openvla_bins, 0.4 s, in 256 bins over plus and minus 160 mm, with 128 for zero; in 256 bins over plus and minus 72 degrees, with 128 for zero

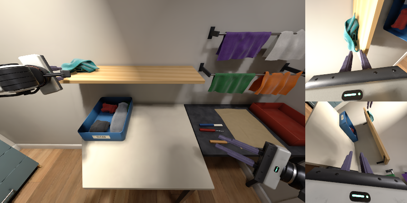R 283 169 425, -72 -26 64, 25 -96 -11, 29. L -443 -137 489, -37 -30 88, 21 89 40, 28. Base. Head 0 38. Camera 576, 0 -79 -61

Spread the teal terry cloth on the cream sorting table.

128 128 128 128 128 128 58 119 120 148 124 126 136 56 128 128 128 128 128
